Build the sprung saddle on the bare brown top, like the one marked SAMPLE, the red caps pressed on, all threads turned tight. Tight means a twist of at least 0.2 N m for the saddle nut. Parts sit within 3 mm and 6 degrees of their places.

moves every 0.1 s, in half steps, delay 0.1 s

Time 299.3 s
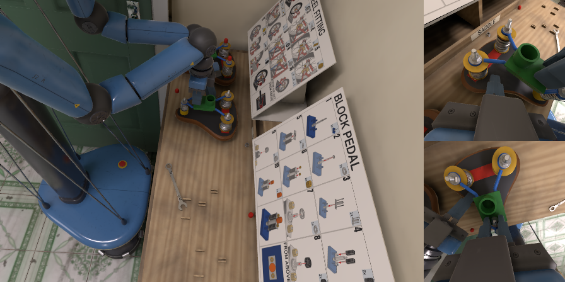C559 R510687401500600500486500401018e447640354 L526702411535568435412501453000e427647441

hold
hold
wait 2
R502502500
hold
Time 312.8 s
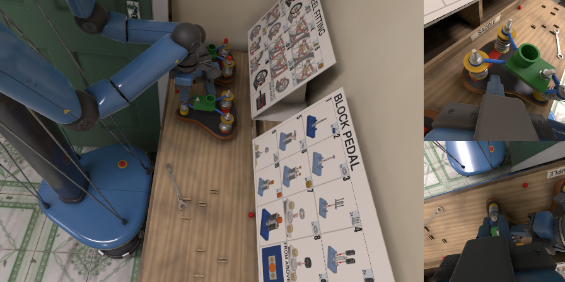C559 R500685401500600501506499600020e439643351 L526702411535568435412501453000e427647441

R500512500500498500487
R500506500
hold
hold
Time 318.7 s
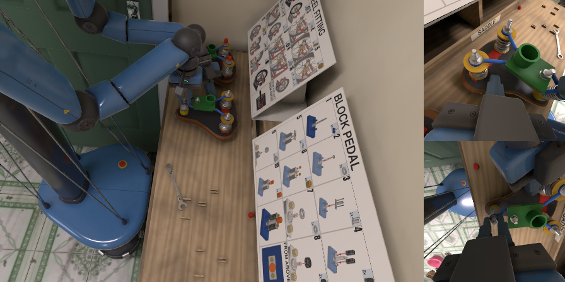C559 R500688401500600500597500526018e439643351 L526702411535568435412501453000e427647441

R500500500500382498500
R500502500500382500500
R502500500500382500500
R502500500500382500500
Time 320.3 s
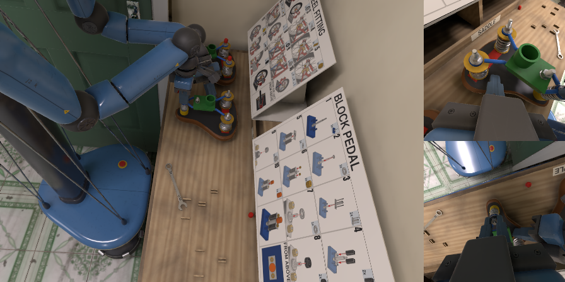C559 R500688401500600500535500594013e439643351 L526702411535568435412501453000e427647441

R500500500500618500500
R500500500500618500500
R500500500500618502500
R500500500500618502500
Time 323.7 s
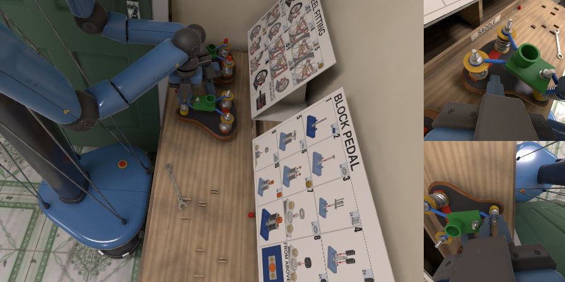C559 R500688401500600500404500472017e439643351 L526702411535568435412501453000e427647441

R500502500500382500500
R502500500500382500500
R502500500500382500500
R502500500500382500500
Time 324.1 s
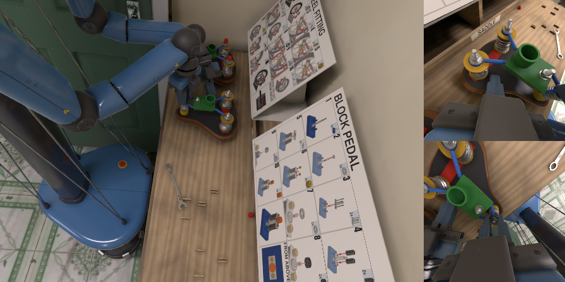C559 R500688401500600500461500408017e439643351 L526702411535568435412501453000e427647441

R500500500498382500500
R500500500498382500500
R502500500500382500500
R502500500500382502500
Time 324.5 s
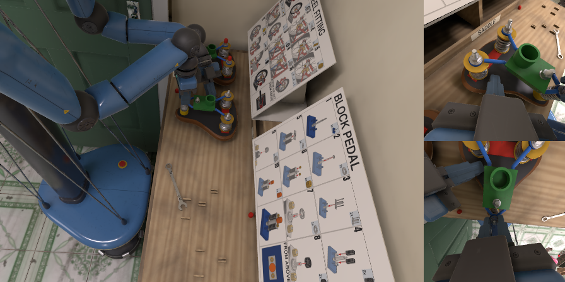C559 R500688401500600500547500412017e439643351 L526702411535568435412501453000e427647441

R500500500500382500500
R500500500500382500500
R500500500500382500500
R502500500500382500500
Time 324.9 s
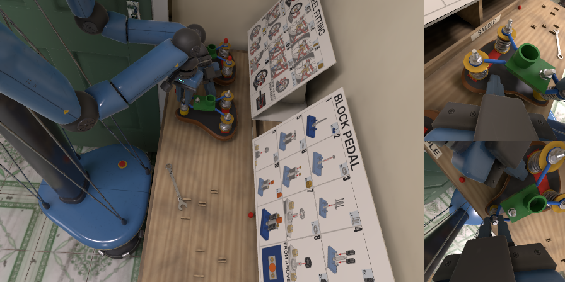C559 R500688401500600500598500481017e439643351 L526702411535568435412501453000e427647441

R502500500500382500500
R502500500500382500500
R500500500500382500500
R500500500500382500500
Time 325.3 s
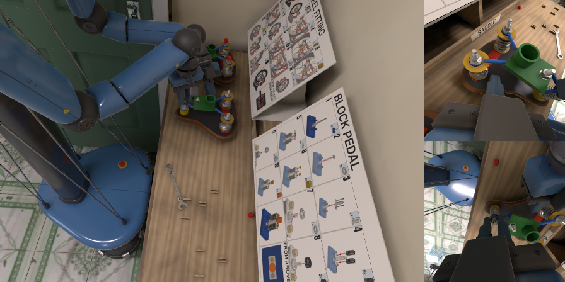C559 R500688401500600500576500565017e439643351 L526702411535568435412501453000e427647441

R500500500500382500500
R502500502500382500500
R502500502500382500500
R502500500500390500489
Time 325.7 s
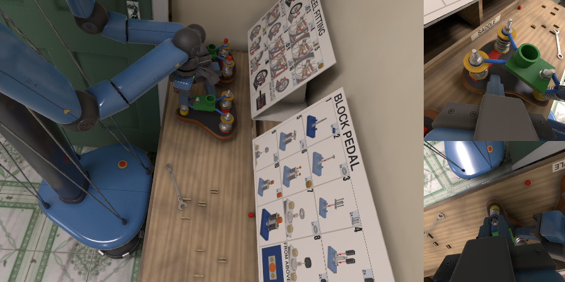C559 R500688401500600500497500600017e439643351 L526702411535568435412501453000e427647441

R500500500500430500500
hold
hold
hold
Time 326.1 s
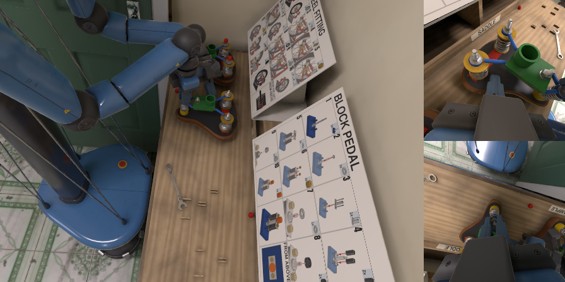C559 R500688401500600500457500590012e439643351 L526702411535568435412501453000e427647441

hold
R500502500500550500500
R500502500500598500500
R500502500500616500500
R500502500500618500500
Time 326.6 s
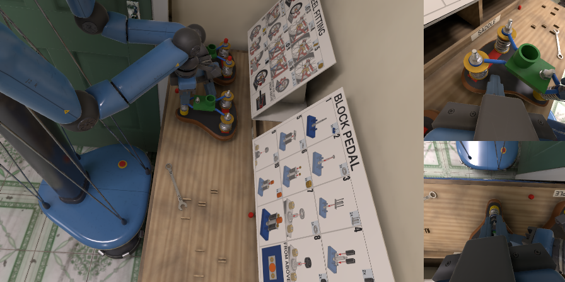C559 R500688401500600500503500600012e439643351 L526702411535568435412501453000e427647441

R500502500500618500500
R500502500500618500500
R500502500500618502500
R500502500500618502500
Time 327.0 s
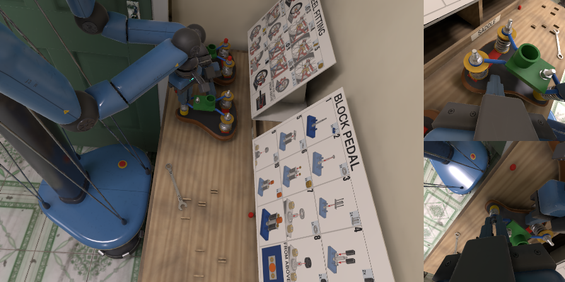C559 R500688401501600500580499561012e439643351 L526702411535568435412501453000e427647441

R500502500500618502500
R500502500500618500500
R500502500500618500500
R500502500500618502500
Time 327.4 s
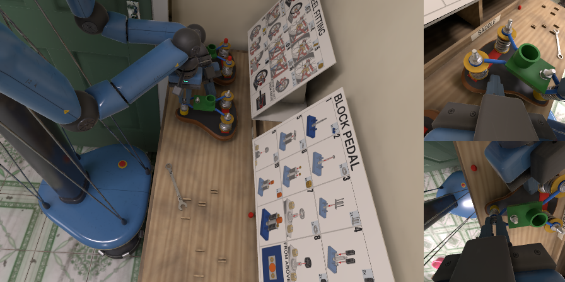C559 R500688401501600500597499476012e439643351 L526702411535568435412501453000e427647441

R500502500500618502500
R500502500500618500500
R500502500500618500500
R500502500500618502500
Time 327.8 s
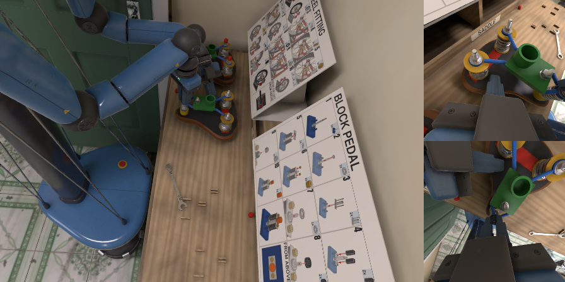C559 R500688401501600500542500409012e439643351 L526702411535568435412501453000e427647441

R500502500500618502500
R500502500500618500500
R500502500500618500500
R500502500500618500500
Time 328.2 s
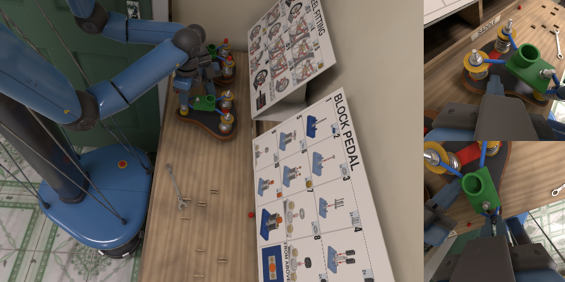C559 R500688401500600500456500410012e439643351 L526702411535568435412501453000e427647441

R500502500500618500500
R500502500500618500500
R500502500500618500500
R500502500500618500500
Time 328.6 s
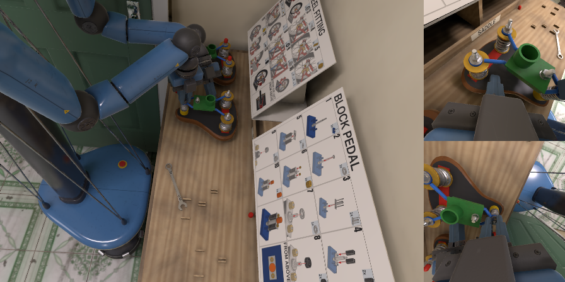C559 R500688401500600500403500478012e439643351 L526702411535568435412501453000e427647441

R500502500500618500500
R500502500500610500510
R500502500500570500506
hold
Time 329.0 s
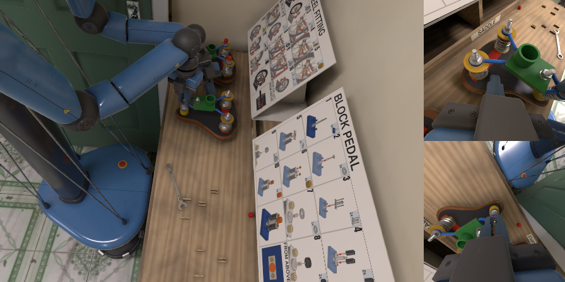C559 R500688401500600500417500556012e439643351 L526702411535568435412501453000e427647441

hold
hold
hold
R502498500500450500500
R502498500500402500500
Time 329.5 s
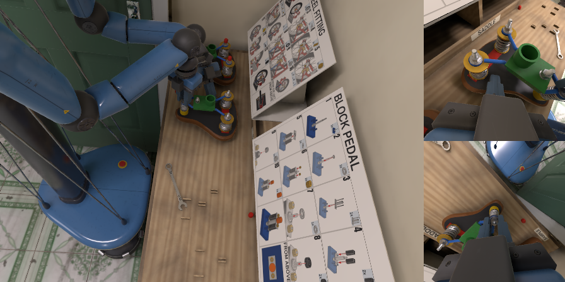C559 R500689401500600500417500556018e439643351 L526702411535568435412501453000e427647441

R502500500500384500500
R502500500500382500500
R500500500500382500500
R500500502500382502500
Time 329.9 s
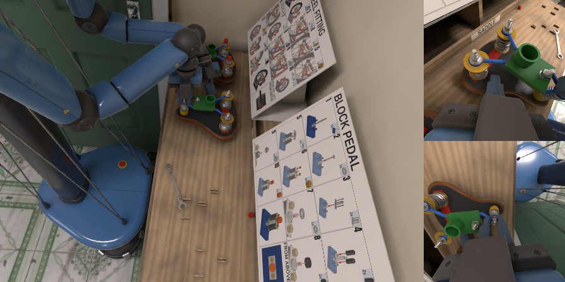C559 R500688401500600500404500472018e439643351 L526702411535568435412501453000e427647441

R502502502500382502500
R502500500500382500500
R500500500500382500500
R500500500500382500500
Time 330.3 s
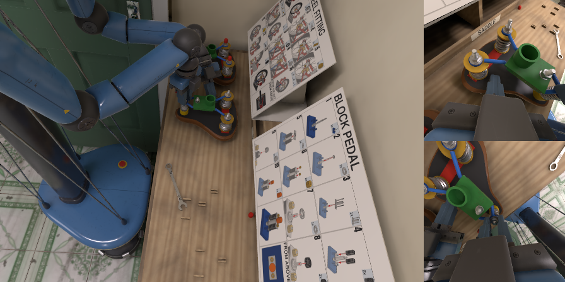C559 R500688401500600500461500408018e439643351 L526702411535568435412501453000e427647441

R502500500500382500500
R502500500500382500500
R502500500500382500500
R500500500500382500500
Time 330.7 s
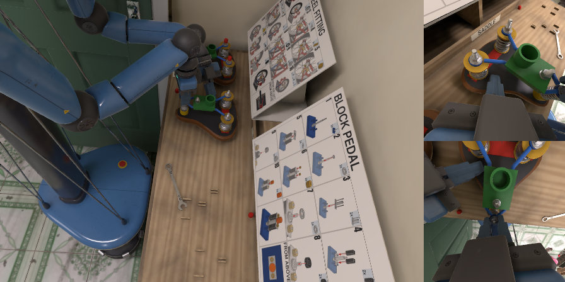C559 R500688401500600500547500412018e439643351 L526702411535568435412501453000e427647441

R500500500500382500500
R500500500500382500500
R502500500500382500500
R502502500500382500500
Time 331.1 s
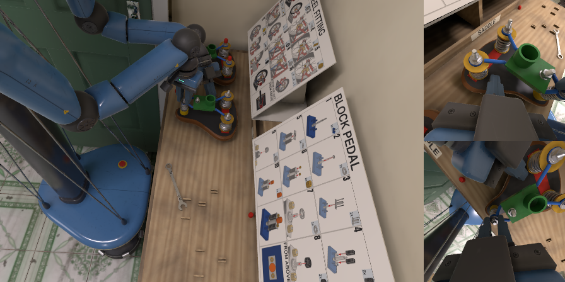C559 R500688401500600500598500481018e439643351 L526702411535568435412501453000e427647441

R502502500500382500500
R500500500500382500500
R500498500500382500500
R500500502500382500500
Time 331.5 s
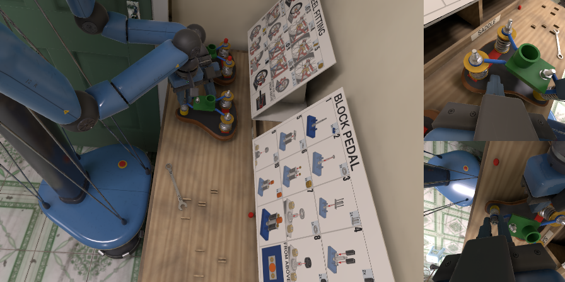C559 R500688401500600500576500565018e439643351 L526702411535568435412501453000e427647441

R502500502500382500500
R502500500500382498500
R502500500500382498500
R500500500500390500489
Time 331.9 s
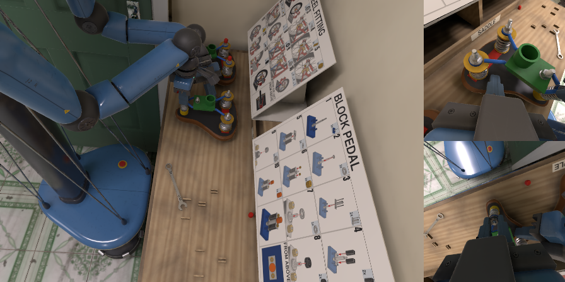C559 R500688401500600500497500600018e439643351 L526702411535568435412501453000e427647441

R500500500500432500500
R502500500500476500500
hold
hold
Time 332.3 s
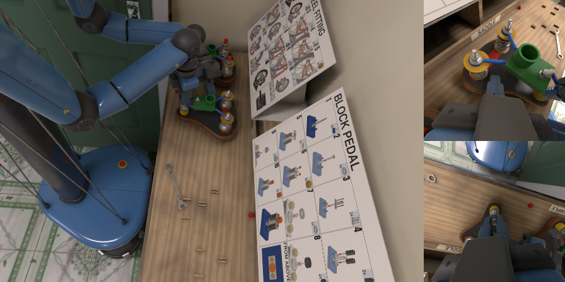C559 R500688401500600500457500590014e439643351 L526702411535568435412501453000e427647441

R502500500500500500500
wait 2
R502500500500550500500
R502500500500600500500
R502502500500616500500
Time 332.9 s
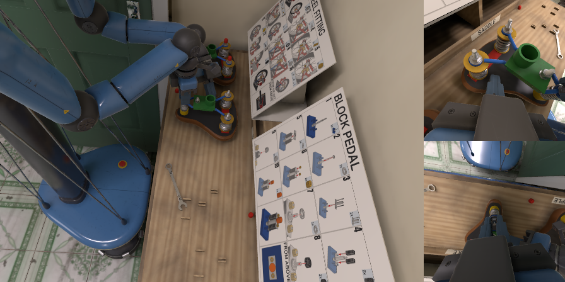C559 R500688401500600500492500600013e439643351 L526702411535568435412501453000e427647441

R502502500500616500500
R502502500500618500500
R502502500500618500500
R502502500500618500500
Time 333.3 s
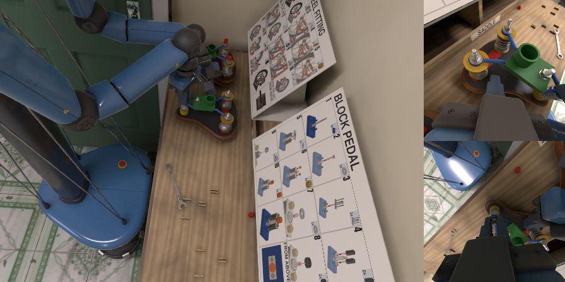C559 R500688401500600500572500569013e439643351 L526702411535568435412501453000e427647441

R502502500500618500500
R500502500500618500500
R500502500500618500500
R500502500500618500500
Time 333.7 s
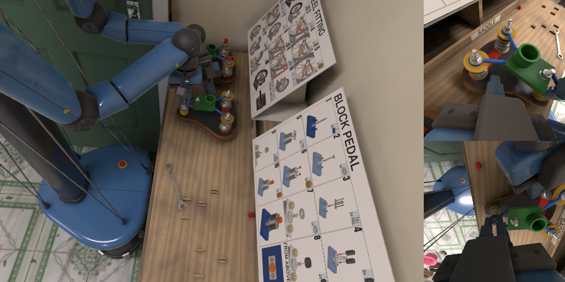C559 R500688401500600500599500487013e439643351 L526702411535568435412501453000e427647441

R500502498500618500500
R500502498500618500500
R500502500500618500500
R500502500500618500500
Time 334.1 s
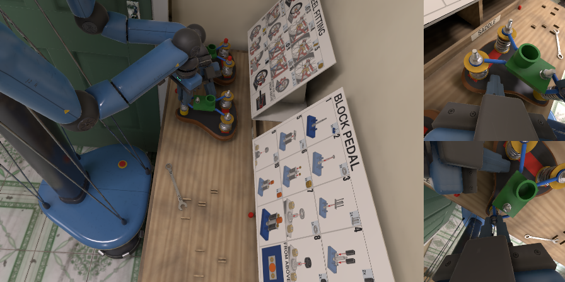C559 R500688401500600500552500415013e439643351 L526702411535568435412501453000e427647441

R500502500500618500500
R500502500500618500500
R500502500500618500500
R500502500500618500500
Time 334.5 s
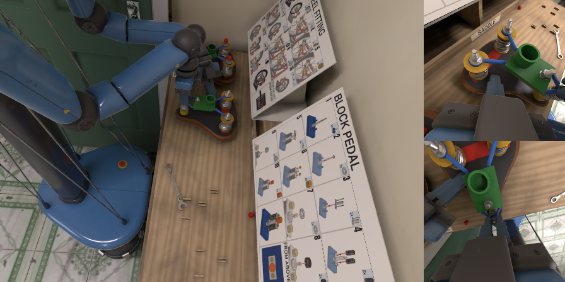C559 R500689401500600500467500406013e439643351 L526702411535568435412501453000e427647441

R500502500500618500500
R500502500500618500500
R500502500500618500500
R500502500500618500500
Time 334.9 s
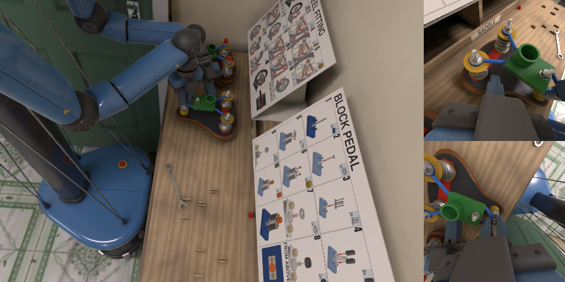C559 R500689401500600500406500467013e439643351 L526702411535568435412501453000e427647441

R500502500500618502500
R500502500500618502500
R500502500500610500510
R500502500500570500504
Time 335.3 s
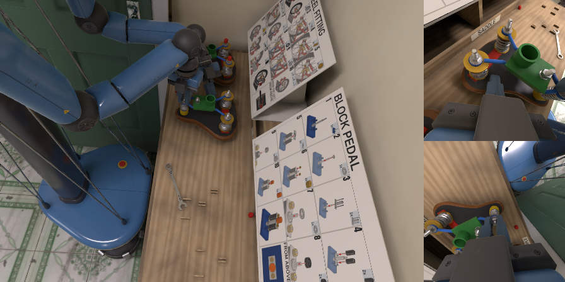C559 R500689401500600500414500551013e439643351 L526702411535568435412501453000e427647441

hold
hold
R502498502500500500500
hold
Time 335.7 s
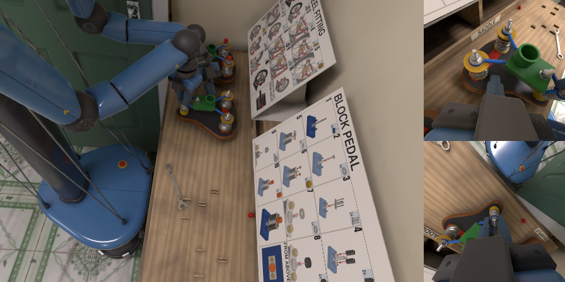C559 R500689401500600500420500560017e439643351 L526702411535568435412501453000e427647441

hold
hold
R502500500500450500500
R502500500500402500500
R500502500500386500500
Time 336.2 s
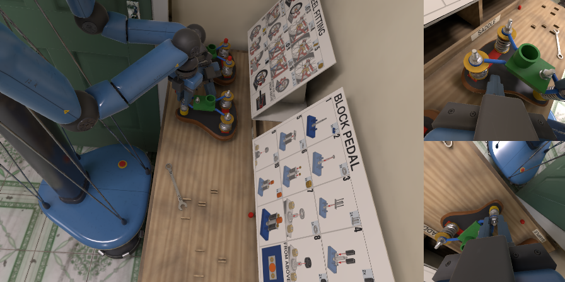C559 R500689401500600500407500538017e439643351 L526702411535568435412501453000e427647441

R500502500500384500500
R500500500500382500500
R502500500500382500500
R502500500500384500500
